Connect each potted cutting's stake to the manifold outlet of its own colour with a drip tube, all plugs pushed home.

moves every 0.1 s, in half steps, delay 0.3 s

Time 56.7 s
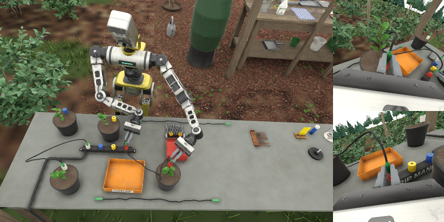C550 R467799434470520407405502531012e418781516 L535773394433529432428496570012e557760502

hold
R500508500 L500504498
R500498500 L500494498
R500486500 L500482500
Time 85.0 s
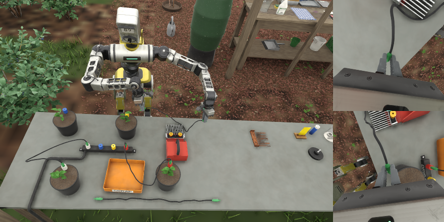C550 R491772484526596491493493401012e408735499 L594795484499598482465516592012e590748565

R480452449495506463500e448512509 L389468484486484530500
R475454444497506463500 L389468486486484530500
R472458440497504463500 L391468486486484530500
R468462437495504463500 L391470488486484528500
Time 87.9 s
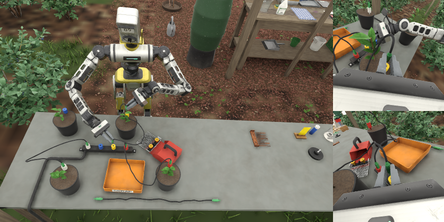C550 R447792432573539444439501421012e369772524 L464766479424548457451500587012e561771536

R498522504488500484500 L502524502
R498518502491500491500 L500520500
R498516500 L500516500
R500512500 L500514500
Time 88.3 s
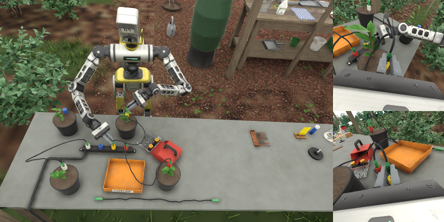C550 R448797432576527441439501421012e372778527 L464770480423547457451500587012e562773539

R500510500 L500512500
L500508500500500500500
hold
hold
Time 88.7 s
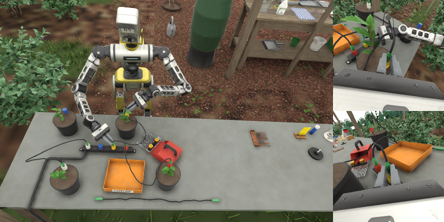C550 R447799432577523440439500421012e374783530 L464773480423547457451500587012e562775540

R500524500504500502500 L501522496504500497500
R500542500507500505500 L501538494507500493500
R500560500511500509500e505500495 L503554492511500489500
R498574502513498512500e505500495 L503564490514500488500
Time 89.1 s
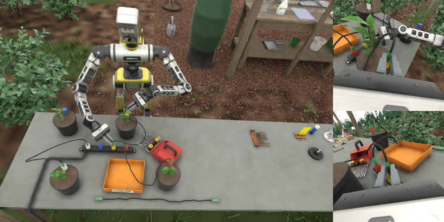C550 R447800432577523440439500421012e375783530 L464774480423546457451500587012e562775541

R498578502 L503568490
R500570498515498512500 L505566491
R502562498 L507554491512498487500
R502558498 L507550493
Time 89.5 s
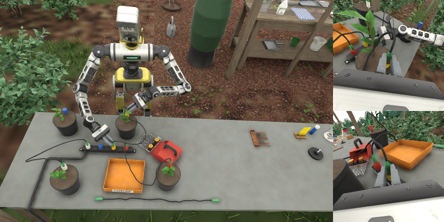C550 R447803433577524441439500421013e376784530 L464776479423547458452499587013e561776541

R502542498507500507500 L507536495507498491500
R504526497503502504500 L506522497505500495500
R504512497502502502500 L504512499502500496500
R504502497500502500500 L504502501500500498500
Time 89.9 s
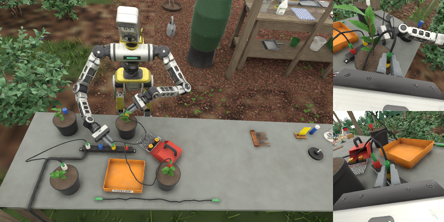C550 R447803433577524441439500420012e376784530 L464777479423547457451499587012e561776541

R504500497 L504500501
hold
R506500497500500500500 L504500499
hold
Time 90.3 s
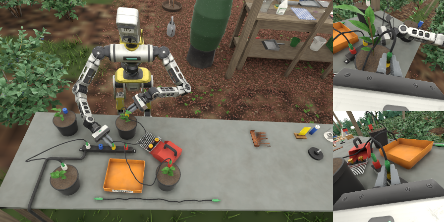C550 R447803433577524440439500421012e375785531 L464777480423547457452500588012e562777541

R506498497
hold
R504496497 L502498498
hold
R504494497500500500524 L502498498500498502524
hold
R504498497 L502500500500500500500
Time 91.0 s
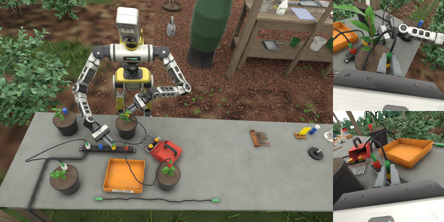C550 R447803433577524440439500421012e375784531 L464777480423548458452500588012e562776541

hold
hold
R498496502 L506498503
R495488505 L513494508
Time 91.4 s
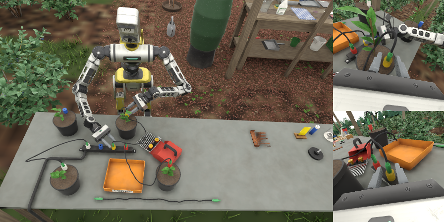C550 R448803432577524440439500421036e375784530 L464777479423547457451499587036e562776542

R488470515500498502500 L529486512
R481452524501496504500 L543476514500498500500
R473446535505494509500 L554470507502494500500
R468446542507492511500e432438509 L557470499504488501500
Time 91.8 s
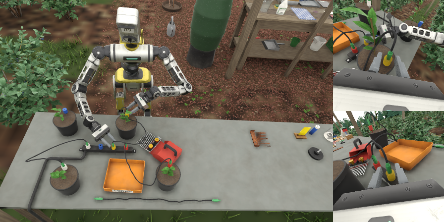C550 R447801433577524441439500421036e374783531 L466776481423547457451499587036e563776542

R470452545508492513500e440440510 L552476491506480499500
R474458541508492513500 L546482484508472499503
R479466536507492511500 L541488479508466499500
R482466530507492511500 L539490479508464499500
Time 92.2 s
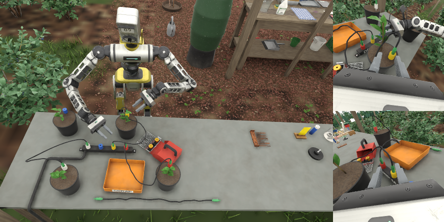C550 R440789441577532445442499418036e362773532 L478770481426548453445498584036e571771547

R486466528507492511500 L539492479510464499500
R490466529507494509500 L539496479510466499500
R492468529507494509500 L537496477510466499500
R494466528507492511500 L538496475510464499500
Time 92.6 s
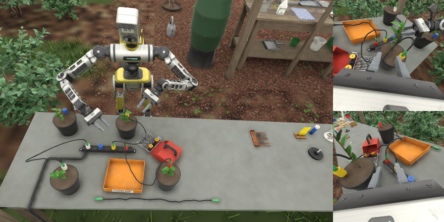C550 R436781449577542451447498415036e353764535 L487767477441552439426493567039e574769548

R497466526507492511500 L540500473510464499500
R499466524507494511500 L538502473510464499503
R501464524505494511500 L538504473510464499500
R505464523505492509500 L538506471510464499500
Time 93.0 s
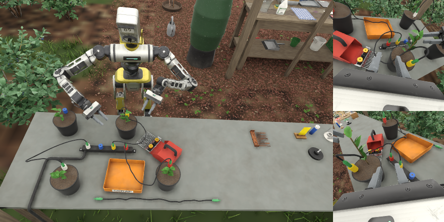C550 R434773455575550458452499413036e350758535 L496766472459558430411489544039e572768546

R507466521507492509500 L536506468510464499500
R512466520507494511500 L536510468510466497500
R514464520507494511500 L537512466510466497500
R516464518507492511500 L535512466510464499500e479490473
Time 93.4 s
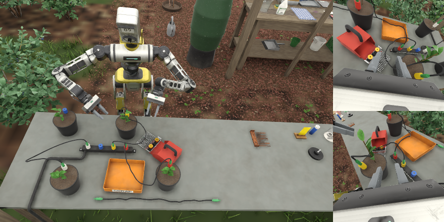C550 R434766460573557463455499410036e349753534 L504767466476563426403487520042e569768541

R518464516507492511500 L533512464508464499503
R522464517507494511500 L535516462510464499500
R524464515507494509500 L535518462510464499500
R526464514507494509500 L533518462508466499500
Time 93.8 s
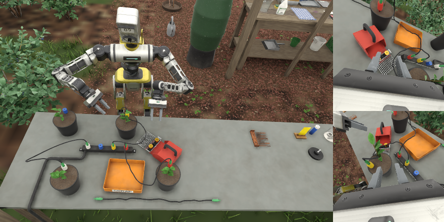C550 R438757465570566471461500408036e352750529 L512769458500570428401487488042e564766535

R529464512507494511500 L531520460510466499500
R531464512507492511500 L532520458510464499500
R533462510507492511500e537468464 L530524457510464499500
R535462509507494511500e543462463 L530526455508466499503
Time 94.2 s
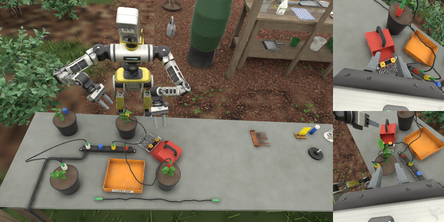C550 R443749468565572477465502406036e357745521 L520773449519575436408490462045e558765529

R539462509505494509500e545464465 L530526454508466499500
R539464507505494509500 L528526453510466499500
R535466507505494509500 L524524457508468499500
R531470506505494509500 L521522462506472499500
